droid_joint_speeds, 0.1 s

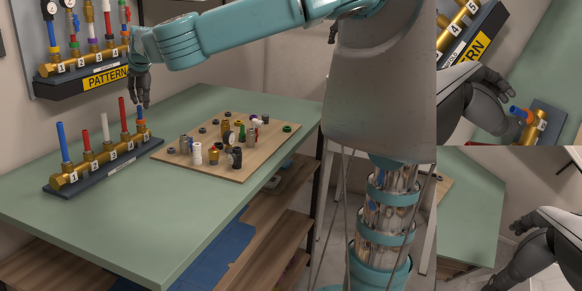R joints 16 39 3 144 39 -110 31, 378 -292 261, 0 0 -100, 100 0 0, 96, tips 15 -12 123, 21 106 124, 4 106 125. L joints 65 51 -68 73 65 -46 16, 607 356 145, 0 -3 -100, -99 14 -1, 37, tips 15 -21 124, 21 -73 125, 4 -73 125. Torso joints 377. Base. Camera -410 901 529, 70 -57 -42, -64 -77 -1

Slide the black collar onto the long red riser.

[-0.02, 0.00, 0.00, -0.01, -0.01, 0.02, -0.01, 0.00, 0.000, 0.000, 0.000, 0.000, 0.000, 0.000, 0.000, 0.000, 0.000, -0.22, 0.35, -0.09, 0.93, 0.29, 0.14, -0.63, 0.61, 0.000, 0.000, 0.000, 0.000, 0.000, 0.000, 0.000, 0.000, 0.000, 0.005, 0.000, 0.000, 0.00]
